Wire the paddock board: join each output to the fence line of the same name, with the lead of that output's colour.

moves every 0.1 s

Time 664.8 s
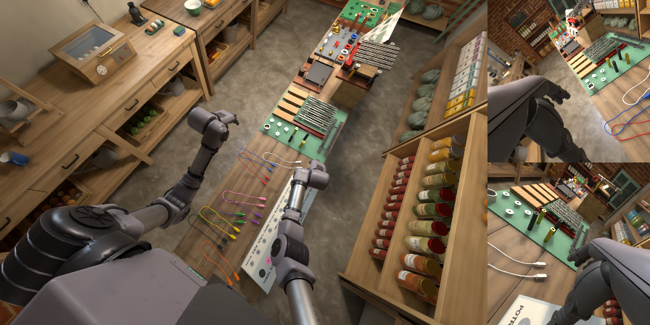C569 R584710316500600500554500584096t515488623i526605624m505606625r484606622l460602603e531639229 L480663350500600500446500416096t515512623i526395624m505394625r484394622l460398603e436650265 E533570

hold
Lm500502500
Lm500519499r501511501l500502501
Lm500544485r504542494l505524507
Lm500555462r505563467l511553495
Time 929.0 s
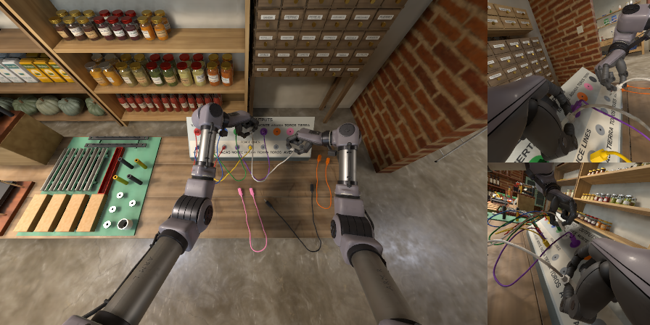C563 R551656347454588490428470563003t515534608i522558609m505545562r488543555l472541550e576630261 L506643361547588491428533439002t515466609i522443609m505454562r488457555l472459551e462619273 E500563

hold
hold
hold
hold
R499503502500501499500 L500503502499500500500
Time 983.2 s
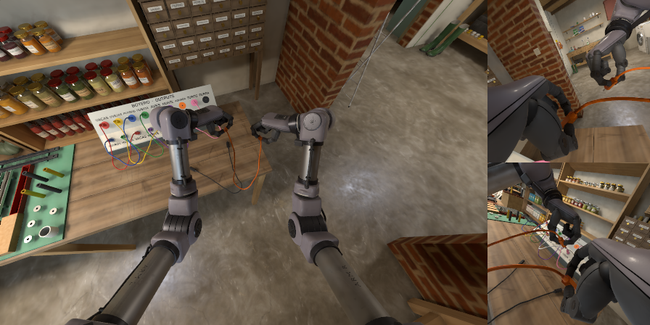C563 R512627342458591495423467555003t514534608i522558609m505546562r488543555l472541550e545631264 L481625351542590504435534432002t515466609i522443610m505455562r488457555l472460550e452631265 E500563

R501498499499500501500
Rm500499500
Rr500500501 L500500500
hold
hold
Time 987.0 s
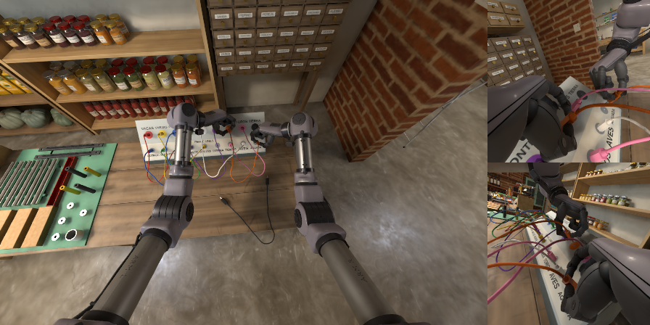C563 R513655354455588486423470556001t514535608i522558609m505545563r488543556l472541550e549626270 L483645366547588494433531432002t514466608i522444610m505455562r488457556l472460550e447621274 E500563

Rt504508496i500493496 Lt504491496i499509495m500500499l500499500
hold
Lt504490495m500500501
Lm500500501r500500501
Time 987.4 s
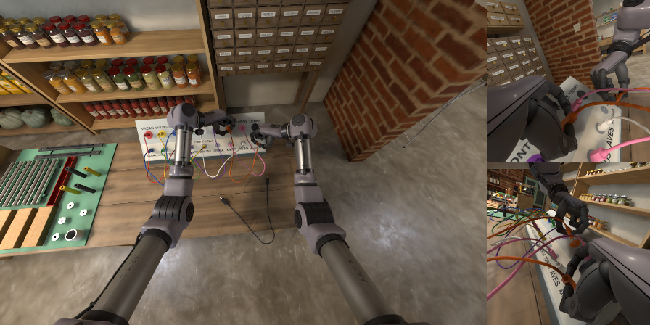C563 R513656354455588486423470556003t516534608i522558609m505546562r488543555l472541550e549626269 L483645366547588494433531432002t515466609i522444610m505455562r488457555l472459550e447621274 E500563

hold
hold
L501500499
hold
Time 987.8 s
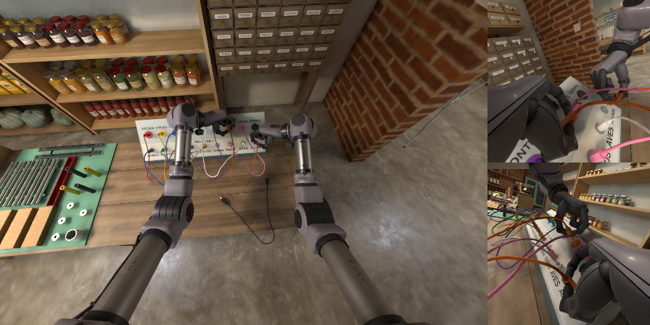C563 R513656354455588486423470556003t516534608i522558609m505546562r488543555l472541550e549626269 L483645365547588494433531432002t515466609i522444610m505455563r488457556l472459550e447621274 E500563

hold
hold
hold
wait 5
R499503501500499501500 L499503504
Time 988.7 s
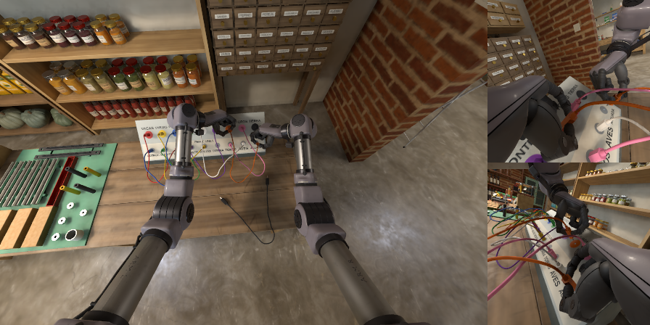C563 R513656354455588486423470556003t516534608i522558609m505546562r488543555l472541550e549626269 L483645365547588494433531432002t515466609i522444610m505455563r488457556l472459550e447622274 E500563

R499506503 L498505506
R499507505501499501500 L499503505
R499505504
R500504503
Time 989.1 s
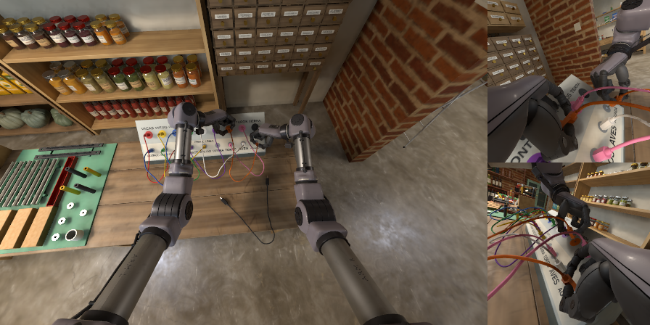C563 R512658356454588486423468555003t516534608i522558609m505546562r488543555l472541550e549624271 L483646367547588494433531432002t515466609i522444610m505455563r488457556l472459550e447620275 E500563

R500503503
R500503503504502498500 L500500500
R500502503507504497500
R500503502508504497500
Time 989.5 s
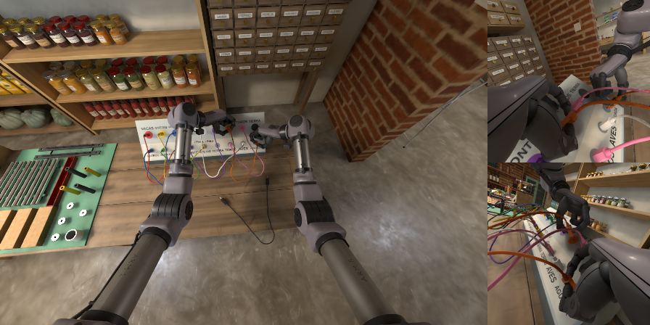C563 R512659357456589492423467555003t516534608i522558609m505546562r488543555l472541550e548626270 L483646367547588494433531432002t515466609i522444610m505455563r488457556l472459550e447620275 E500563

R500503502507503497500t501511495i499491496m500499501r500500501
R500502503t501513493i499489494
R500503503t501514493i499487493
Rt502516491i499485491
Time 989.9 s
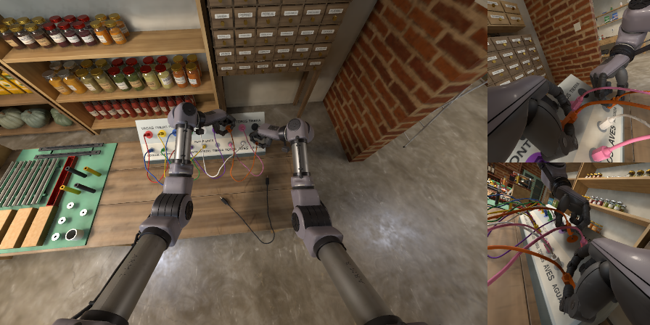C563 R512660358458591499424466555002t515535608i522558609m505545563r488543556l472541550e547628268 L483646367547588494433531432002t515466609i522444610m505455563r488457556l472459550e447620275 E500563

R500501502t503518491i499483490
Rt504519490i499483489
hold
hold
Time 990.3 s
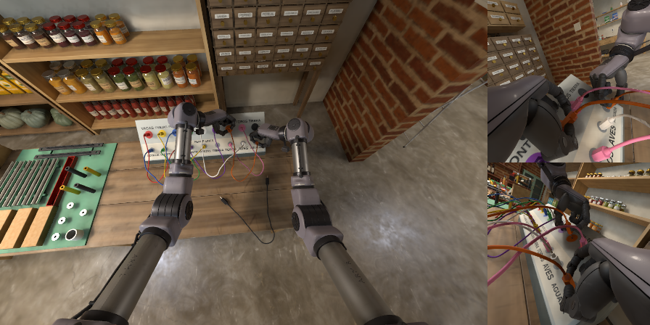C563 R512660359458591499424466555002t515535608i522558609m505545563r488543556l472541550e547628268 L483646367547588494433531432002t515466609i522444610m505455563r488457556l472459550e447620275 E500563

hold
L500500501500501499500
hold
L500499501500500500500
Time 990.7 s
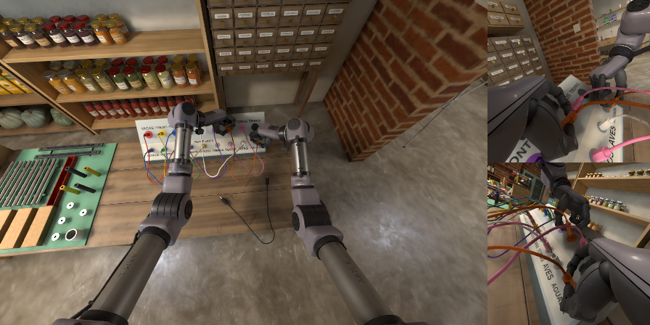C563 R512660359458591499424466555002t515535608i522558609m505545563r488543556l472541550e547628268 L483646367548588494433532433002t515466609i522444610m505455563r488457556l472459550e446619276 E500563

hold
hold
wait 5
L499500500
hold
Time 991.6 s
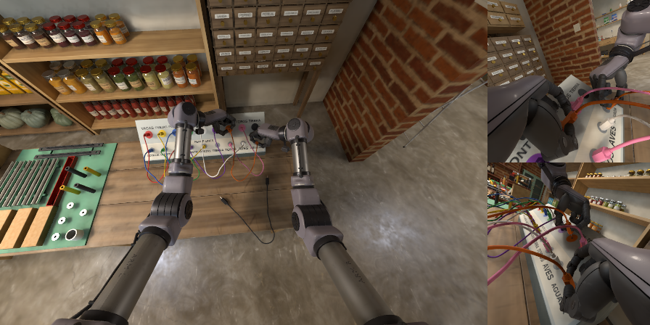C563 R512660359458591499424466555002t515535608i522558609m505545563r488543556l472541550e547628268 L483646367548588494433532433002t515466609i522444610m505455563r488457556l472459550e446619276 E500563

L499502502
L500503503
L500503503
L499503503501500501500
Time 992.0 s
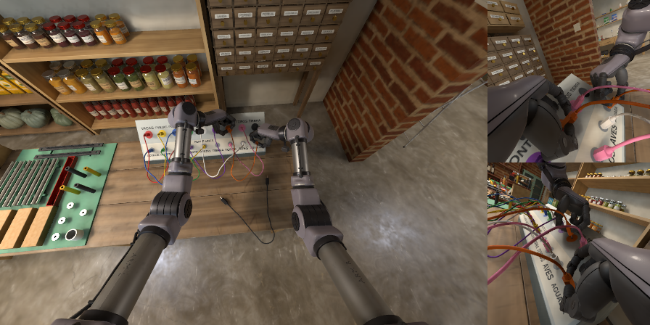C563 R512660359458591499424466555002t515535608i522558609m505545563r488543556l472541550e547628268 L483647368548588494433532433002t515467609i522444610m505455563r488457556l472459550e446619276 E500563

L499502503504498502500
L499501503507496504500
L499502503507496505500
L499502504506497504500t502488494i499511494l500501500
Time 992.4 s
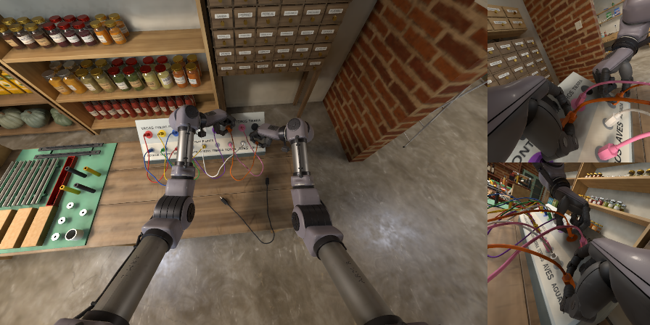C563 R512660359458591499424466555002t515535608i522558609m505545563r488543556l472541550e547627268 L482648369543590503434534433003t516467609i522443610m505455563r488457556l472459550e448622274 E500563

L498503504t502486493i499513492
Rt504518490i499482488 L499503503t503483491i499515490
L499502503501500501500t503482490i499516489
L499501502t504480489i499518488
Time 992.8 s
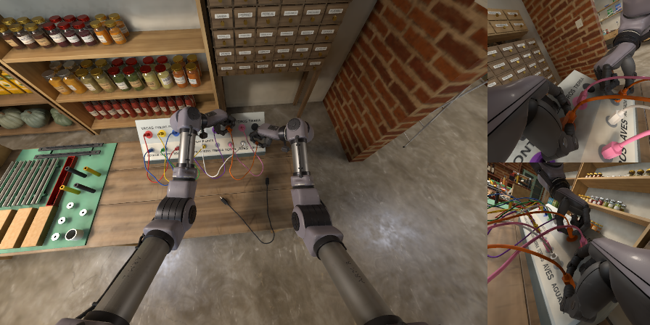C563 R512660359458591499424466555002t515535608i522558609m505545563r488543556l472541550e547627268 L482649370541591506434535433002t516467609i522443610m505455563r488457556l472460550e449622273 E500563

Lt504479488i499519487
Rt504516491i499484489
Rt503513494i499487492 Lt503484492i499515491
Rt501505498i500495498 Lt501494497i500505497
Rt500499500i500500501 L499500501t500501500i500499500
Ri500501500
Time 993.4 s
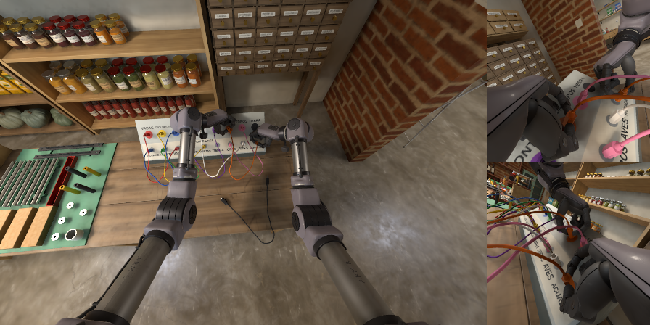C563 R512660359458591499424466555003t515534608i522559610m505545563r488543556l472541550e547627268 L482649370541591507434535433004t516468609i522442610m505455563r488457556l472460550e449622273 E500563

R500499500t500499500 L500500500t500501500i500499500
R500497497t500499500i500501500 L500497497500500500500t500501500i500499500
R500494494501501499500t500497500i500503500 L501493493500499500500t500503500i500497500
R500491491t500496500i500504500 L501490490500499501500t500505500i500496500
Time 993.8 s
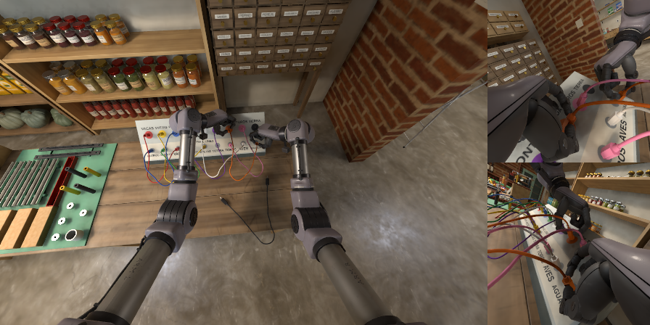C563 R512658357459591500424466556007t515532608i522561610m505545563r488543556l472541550e547629266 L482647368541591507435535432007t516470609i522440610m505455563r488457556l472460550e449624271 E500563

R500491489501501499500t500498500i500502500 L501490489500499501500t500503500
R501494494i500501500m500499505r500498504l500498504 L501494493t500501500i500498500m500501505r500502504l500501504
R500498498m500499506r500497506l500499504 Lt500498500m500502507r500501505l500501505
Rm500500506r500497507l500499504 Lm500502507r500501505l500501505
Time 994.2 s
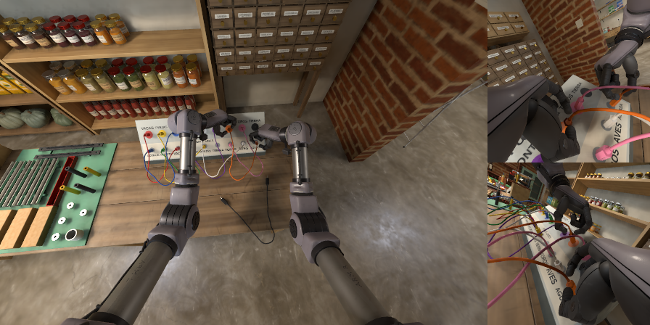C563 R512656355460592501424466556008t515530608i522563610m505544568r489541560l472539554e546632263 L482645366540591508435534432009t516471609i522437610m505457568r488458560l473461554e451626269 E500563

Rm500500506r500499506l500499505 L500500500m500500506r500501505l500501504
Rt501502501i500498500m500500506r500500505l501498505 Lt500498500i500502500m500499505r500502506l500501504
R500500500499502500500t501505501i500495500 L500500500499498500500t500495500i500506500r500501504l500501503
R500499501498504500500t500504500r500500501 L501500500499496500500m500500502
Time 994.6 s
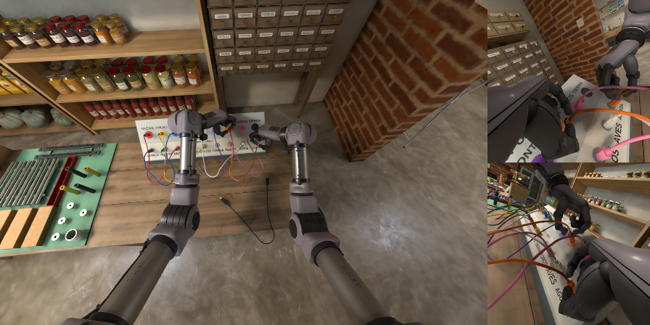C563 R512656355460591501425467558004t516533609i522560610m505544574r489540566l473537559e546632263 L482645366540591508436534431004t516468609i522441610m505456574r489460566l473462559e451627269 E500563

R499500501t500504500i500495500 L501500500499497500500i500504500
L500501500t500498500
R500501502t501501499i500497499 L500501502t500497500
R500502502t501508496i499491495m500500497r500500498l500501498 L500501502t500497498i499506497m500500499r500500499
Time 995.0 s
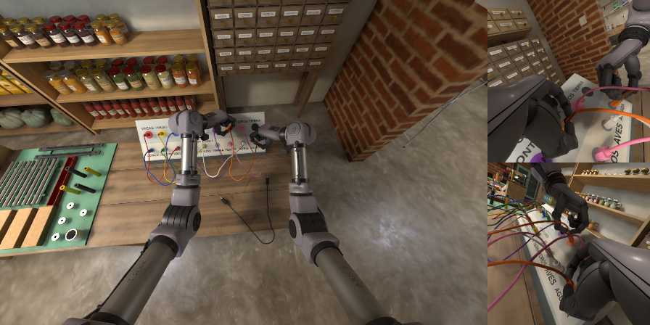C563 R512657355460591501426467559000t516535608i522556609m505544574r489540566l473537559e545632263 L482645366540591508438533429000t516465609i522444610m505456574r489460566l473462559e452627269 E500563

R500504503t501512494i499488493r500500497l500500497 L500503503t501491495i499511494m500500497r500500497l500500498
R500505505t501511494i499490494m500500497r500500497 L500505505t501492495i499509494
R500507507500501500500t502511495i499491496m500500497r500500497l500500498 L499507507i499508496m500500497r500500497l500500497
R499508508t502509496i500493497m500500497r500500497l500500498 L498508508m500500497r500500497
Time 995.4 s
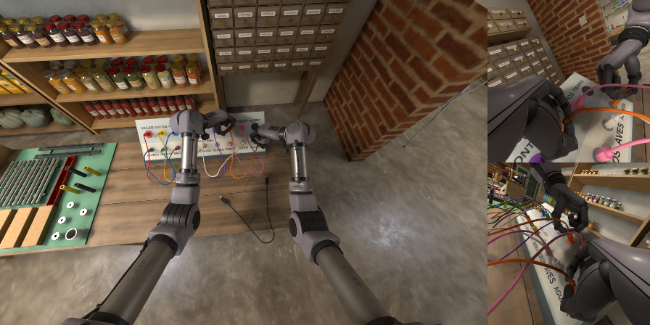C563 R512658356459591501427467560000t515535608i521552607m505544570r489540562l473538556e545631264 L483647368540591508437533429000t515467608i521447607m505456571r489460562l473462557e451626270 E500563

R499510508t502509496i500495498m500500497r500500497l500500498 L498508507t502488495m500500497l500500498
R500508508t502508497i500497499m500500497r500500497l500500498 L498509507t502488495i499508497m500500497r500500497l500500498
R501508508m500500497r500501497l500501498 L498509507t502487494i499509496m500500497l500500498
R502507507t502511496i500495500m500500497l500501498 Lt502485493i499510496m500500497r500499497l500499498
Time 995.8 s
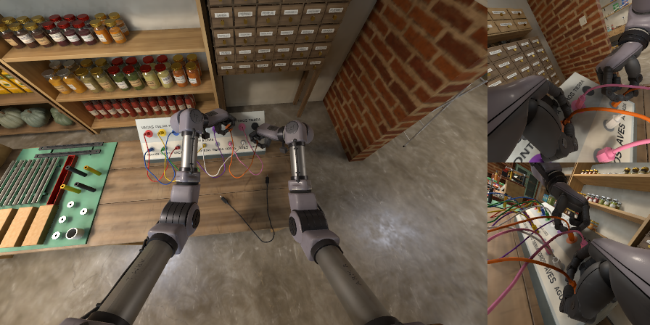C563 R511659357459591501427467559000t515534608i521552605m505544566r488541558l473538553e545630266 L483647368540591508437534430001t515468608i521448606m505456567r489460559l473462554e451625271 E500563

R503504505t502515494i499492498m500500497r500501498 L497506505t502483492i499511495m500500497l500499498
R503502504t502516493i499491497r500501498l500501499 L497503503t503482492i499512495m500500497r500499498l500499498
R503500502t502515493m500501498l500501499 L497501501i499512494m500499498r500499498l500499498
R503498502t502512494i500494498r500501499 L497500501t503483492i499511494m500499498r500499499
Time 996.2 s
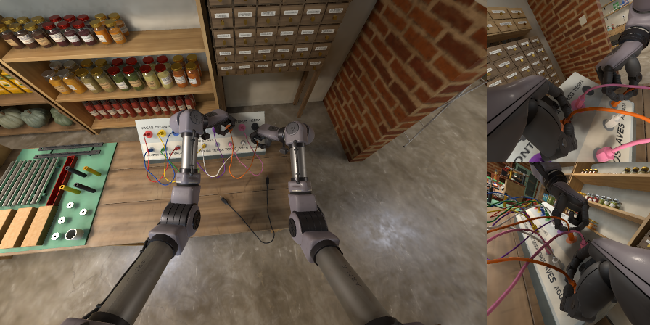C563 R512658356460591501427467560000t515535609i521552607m505545563r488542556l472539552e545631264 L483646367540591508438533429000t514466608i521448607m505456564r488458556l472461552e451626270 E500563

R502498502t502509496i500495499r500501499l500501499 L498499502t503486494i499509496r500499499l500499499
Rt501507497i500497500 L498499502t502490495i499506497r500499499
Rt501506497i500498500 Lt502492497i500505499
Rt501505497i500498500m500500501r500500501 Lt502494497i500504499
Rt501505498i500499500r500500502l500500501 Li500503499r500500501
Rt500502498i500502501m500499504r500499504l500499503 Lt501497498i500499500m500500503r500501503l500501502
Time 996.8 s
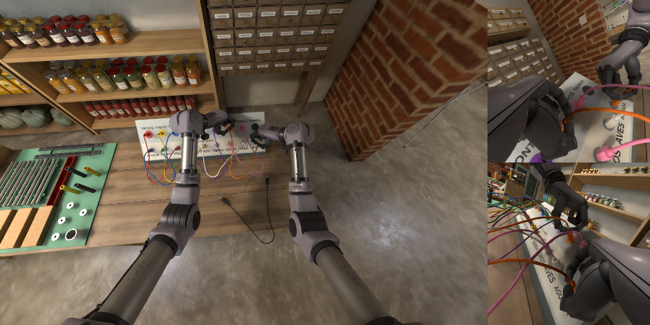C563 R512658356460591501427467560000t515535609i521552608m505545563r488543556l472540551e545631264 L482646367540591508437533429000t515466609i521448608m505455563r488457555l472460551e451626270 E500563

Rt500496499i501509501m500498507r500498506l501498505 Lt501503499i501492501m500501506r500503506l501502505
Rt500492500i501512501m500499509r500498508l501498506 Lt501507500i501487501m500501510r500501506l501502506
Rt500492500i501512501m500500507r500499507l500499506 Li501487501m500501508r500501506l500502506
Ri501510502 Lt500505500i501489501m500500505r500500505l500500504
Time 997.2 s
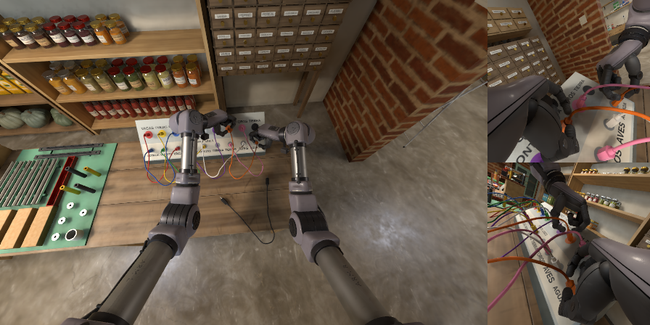C563 R512658357460591501427467560010t515529609i522563609m505543573r489540565l473538558e545631264 L482646368540591508437533429009t516471609i522437609m505457572r489459562l473463557e451626270 E500563

Ri500503501r500500501 Li500497501m500500502r500501504
hold
R501499500i500498500 L500499500i500502500
R503495500 L497494500
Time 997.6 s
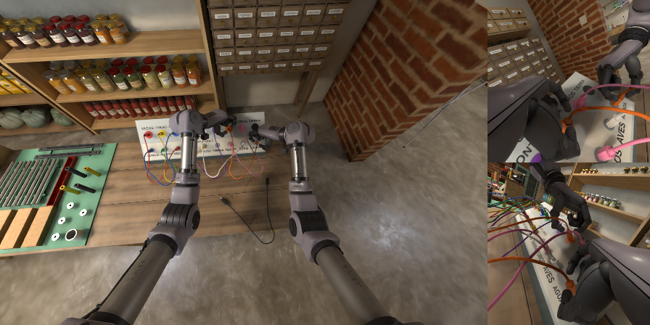C563 R512658357460591501427467560013t515527608i523566610m505544574r489540566l473538560e545631264 L482646368540591508438533429013t515473608i523434610m505457574r489460566l473462559e451626270 E500563

R505488499 L495488499
R506479493 L495480493
R508473487501500499500 L496473486
R511472486505501495500 L495468482503500503500
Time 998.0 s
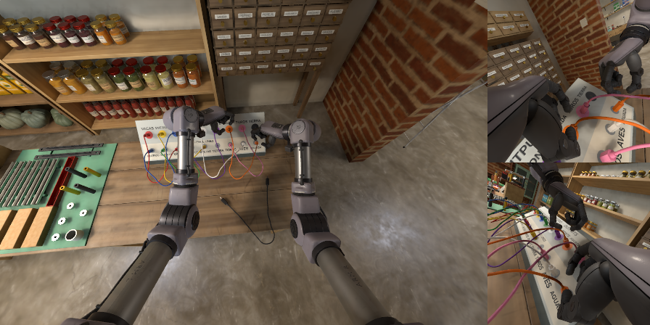C563 R515650354460592502427467560013t515527608i523565610m505544574r489540566l473538560e546632263 L480638365539592508438533429013t515473608i523434609m505457574r489460566l473462559e451627269 E500563

R515473488508501492500 L493465483506501507500
R515479494510501489500 L490470489509502510500
R516485500512502488500 L488475494511502512500
R515489503512502487500 L488483497511502513500
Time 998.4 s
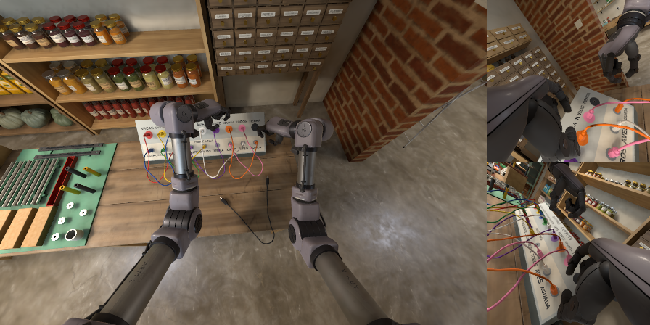C563 R522640352474595516424469557013t515527608i523565610m505544574r489540566l473538560e545635260 L475625360527594520432533435013t515473608i523434609m505457574r489460566l473462559e453628267 E500563

R516490503512502487500 L488489497511502513500
R515490504512502488500 L489495498511502513500
R515491504513503488500 L489497498512502513500
R516491503513503487500 L489498498512501513500
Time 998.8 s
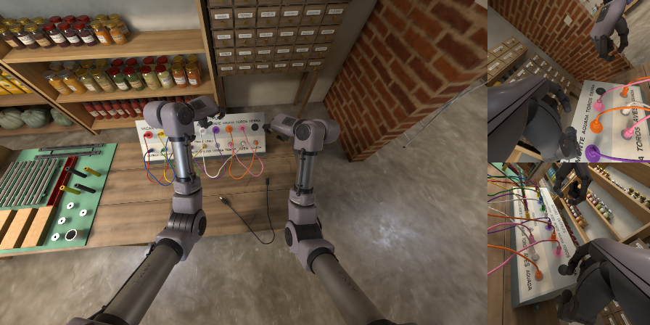C563 R530636354493593535420474554013t515527608i523565610m505544574r489540566l473538560e542636258 L470622360510593536424530442013t515473608i523434609m505457574r489460566l473462559e456629266 E500563

R515491503512502487500 L488498498512501513500
R515490504512502487500 L488498498512502514500
R516491504513503487500 L488498498511502514500
R516492503513503487500 L488499498511501513500
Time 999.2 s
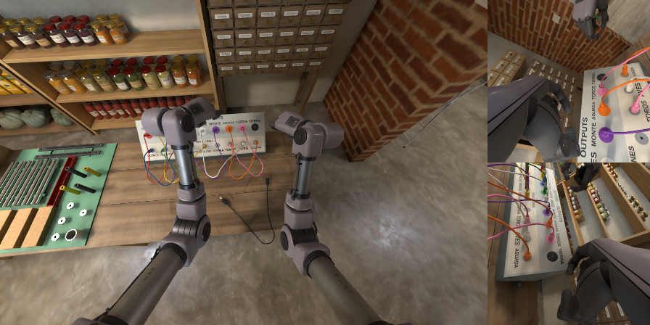C563 R537632356512585551418479553013t515527608i523565610m505544574r489540566l473538560e538637255 L464620360493585552417524449013t515473608i523434609m505457574r489460566l473462559e459631262 E500563

R515493503512503487500 L488500498512501513500
R514492503511502488500 L488499498512502513500
R512493503510502490500 L488499498511502513500
R509495503508501492500 L490499499509501510500
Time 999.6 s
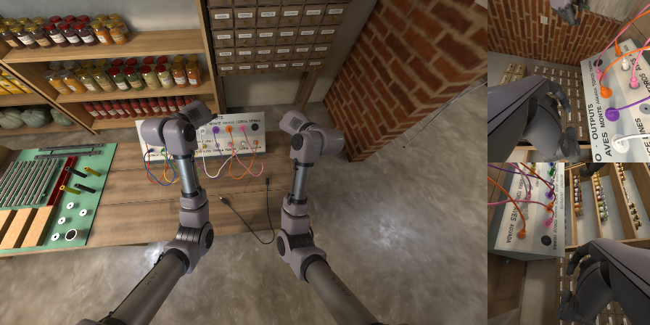C563 R544628358527572564416485553013t515527608i523565610m505544574r489540566l473538560e536639252 L458620359480572566412516455013t515473608i523434609m505457574r489460566l473462559e461635257 E500563

R507497502505501494500 L494500499506500507500
R504498501503501497500 L497500500504500504500
L499500500
hold
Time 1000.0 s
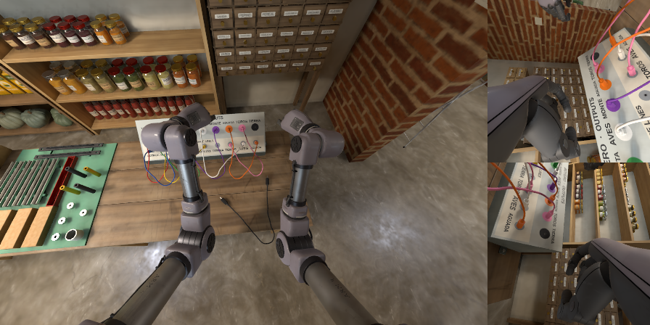C563 R546627358532567567416487553013t515527608i523565610m505544574r489540566l473538560e535639251 L456619359475566571411513456013t515473608i523434609m505457574r489460566l473462559e462636255 E500563

hold
B499500500
B496497503
B489491508
B481485514
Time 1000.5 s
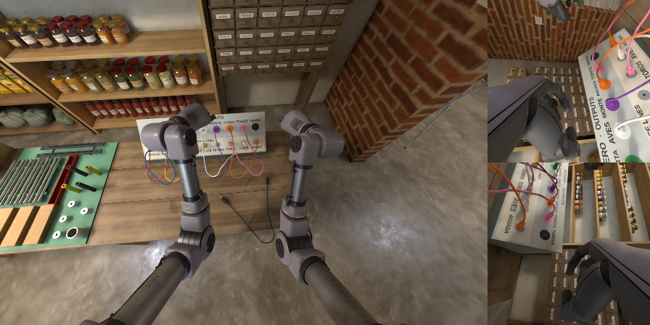C563 R546627359532567567416487553013t515527608i523565610m505544574r489540566l473538560e536640251 L456619359475566571411513456013t515473608i523434609m505457574r489460566l473462559e462636255 E500563

B473479519
B467473524
B461468529
B456465532
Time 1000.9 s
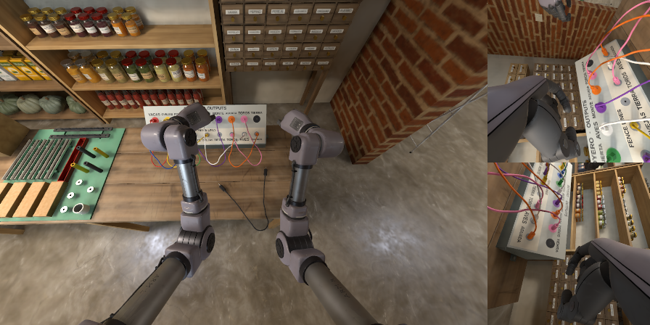C563 R546627358532567567416487553013t515527608i523565610m505544574r489540566l473538560e535639251 L456619359476567570411513456013t515473608i523434609m505457574r489460566l473462559e462636255 E500563

B452461536
B448457539
B448457539
B448457539
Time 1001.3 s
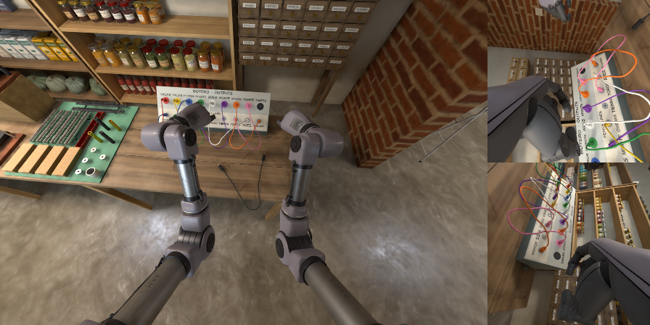C563 R546627358532567567416487553013t515527608i523565610m505544574r489540566l473538560e535639251 L456619359476567570411513456013t515473608i523434609m505457574r489460566l473462559e462636256 E500563

B447456540
B450458538
B452460536
B455463534
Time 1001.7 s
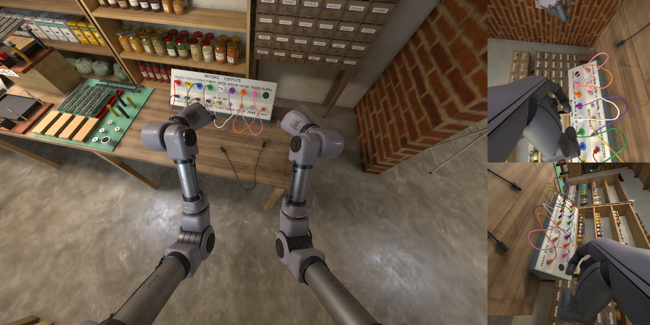C563 R546627358532567567416487553013t515527608i523565610m505544574r489540566l473538560e535639251 L456619359476567570411513456013t515473608i523434609m505457574r489460566l473462559e462636255 E500563

B460468529
B467473525
B473478520
B480484515
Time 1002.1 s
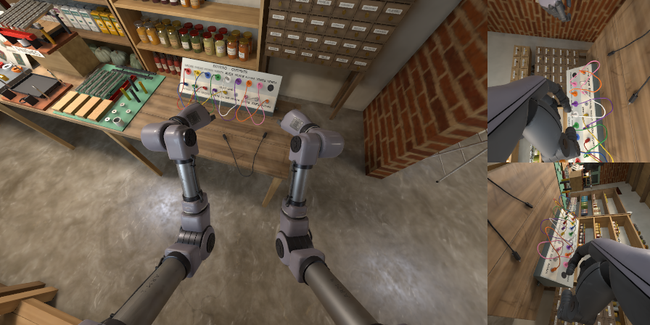C563 R546627358532567567416487553013t515527608i523565610m505544574r489540566l473538560e535639251 L456619359476567570411513456013t515473608i523434609m505457574r489460566l473462559e462636256 E500563

B487490509
hold
hold
hold
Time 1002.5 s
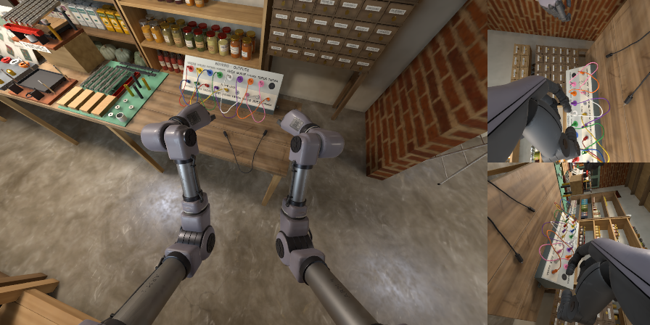C563 R546627358532567567416487553013t515527608i523565610m505544574r489540566l473538560e535639251 L456619359475567570411513456013t515473608i523434609m505457574r489460566l473462559e462636255 E500563

hold
hold
hold
hold
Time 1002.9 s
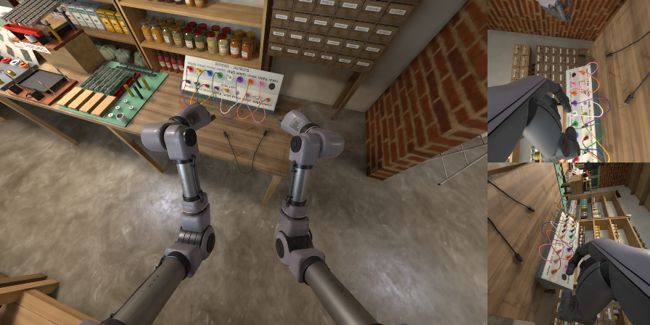C563 R546627358532567567416487553013t515527608i523565610m505544574r489540566l473538560e535639251 L456619359475567570411513456013t515473608i523434609m505457574r489460566l473462559e462636255 E500563

L502507503
L506516507
L510527512500501500500
L512534516500502499500
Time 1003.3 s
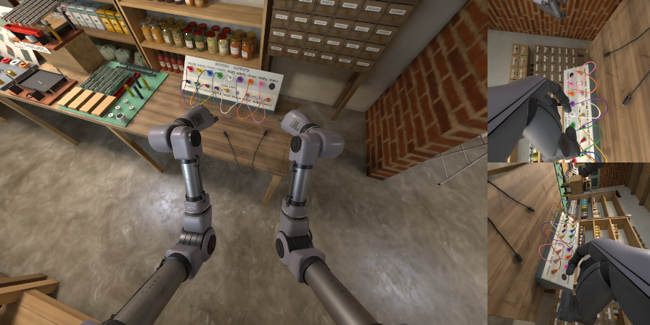C563 R546627358532567567416487553013t515527608i523565610m505544574r489540566l473538560e535639251 L459626362476567570411513457013t515473608i523434609m505457574r489460566l473462559e463637254 E500563

L513540518499502499500
L514543519499502499500
L516545520
L516545520
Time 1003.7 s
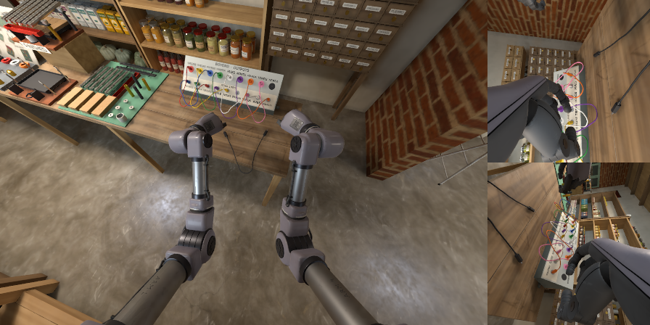C563 R546627358532567567416487553013t515527608i523565610m505544574r489540566l473538560e535639251 L465644371479568570410514459013t515473608i523434609m505457574r489460566l473462559e462637253 E500563

L516545520501500501500
L516545520
L516545520
L515544520
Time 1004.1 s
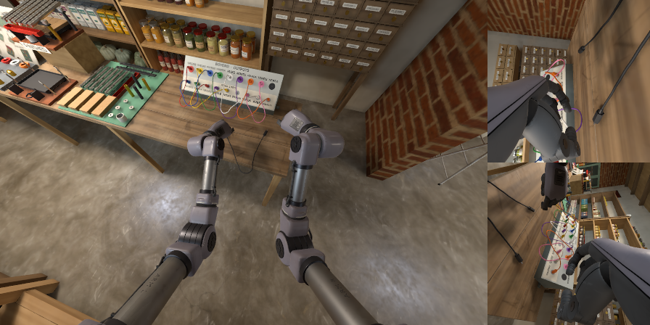C563 R546627358532567567416487553013t515527608i523565610m505544574r489540566l473538560e535639251 L472664379478568570410513459013t515473608i523434609m505457574r489460566l473462559e463634257 E500563

L510535516
L504528513
L499521510
L498516508
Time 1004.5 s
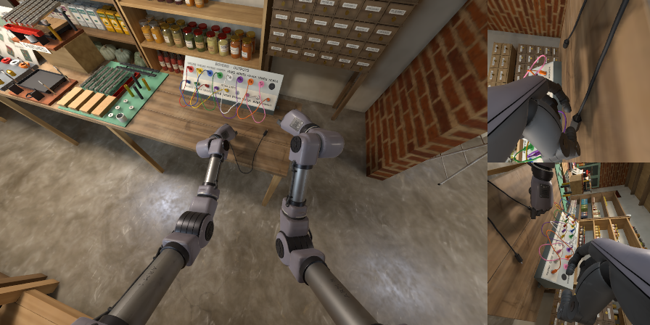C563 R546627358532567567416487553013t515527608i523565610m505544574r489540566l473538560e535639251 L474677385478567571410514459013t515473608i523434609m505457574r489460566l473462559e461629264 E500563

L499509505
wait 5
L500502499
Li500499501
hold
hold
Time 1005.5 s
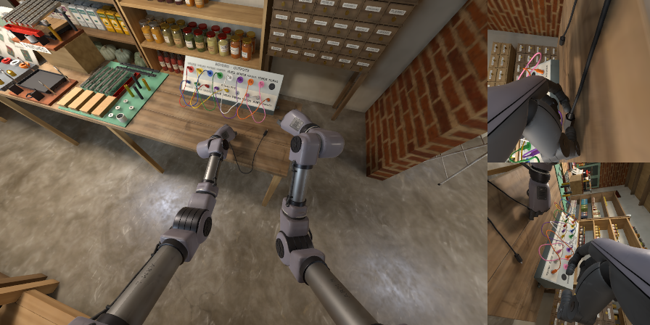C563 R546627358532567567416487553013t515527608i523565610m505544574r489540566l473538560e535639251 L474679386478567571410514459012t515473608i523435609m505457574r489460566l473462559e460628266 E500563

L500502499500498500500t500497500i500503500
L500502499500496500500t500495500i499505500
hold
L499502499500499501500i499505500
